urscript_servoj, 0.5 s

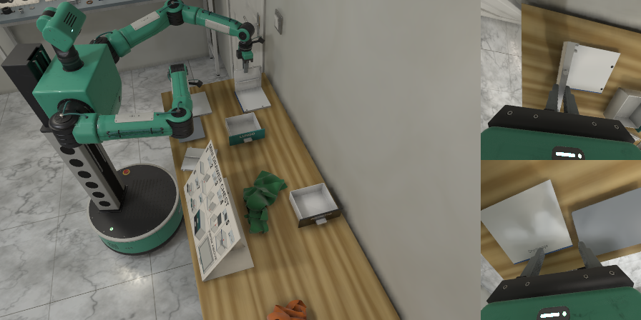R joints 86 -4 -95 97 -95 86 -85, 420 163 68, -1 0 -100, 10 -100 0, 70. L joints 103 38 -112 64 107 -83 39, 732 350 143, -4 -2 -100, 27 -96 1, 11. Torso joints 578. Base. Camera 718 -1082 1148, -2 63 -78, 100 -2 -4
servoj([1.4940, -0.0621, -1.6555, 1.6902, -1.6513, 1.4983, -1.4788]) # right
rq_move(93) # right
servoj([1.7924, 0.6620, -1.9560, 1.1255, 1.8698, -1.4482, 0.6800]) # left
rq_move(229) # left
set_torso([0.578])
set_base([0.000, 0.000, 0.0000])

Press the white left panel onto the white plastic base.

servoj([1.4929, -0.0631, -1.6557, 1.6840, -1.6501, 1.4981, -1.4839]) # right
servoj([1.7697, 0.6596, -1.9534, 1.1192, 1.8616, -1.4315, 0.6779]) # left
rq_move(255) # left
